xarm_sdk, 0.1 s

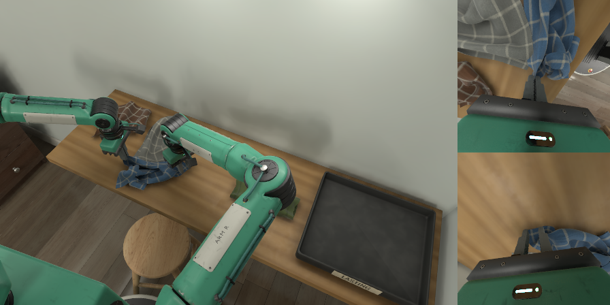R 618 -58 15, 0 -1 -100, -86 50 -1, 21. L 574 142 58, 0 -1 -100, -100 -9 0, 3. Base. Camera 85 -393 927, 57 18 -80, 31 -95 0
right.set_servo_cartesian([618.0, -57.8, 15.0, -179.6, -0.3, -120.2])
right.set_gripper_position(162)
left.set_servo_cartesian([574.3, 142.1, 58.0, -179.8, -0.3, -84.9])
left.set_gripper_position(20)
base.move(0.0, 0.0, 0.0)

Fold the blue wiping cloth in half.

right.set_servo_cartesian([617.8, -57.4, 12.9, -179.7, -0.2, -120.2])
left.set_servo_cartesian([574.3, 142.0, 58.0, -179.8, -0.3, -84.9])
left.set_gripper_position(6)
base.move(0.0, 0.1, 0.0)
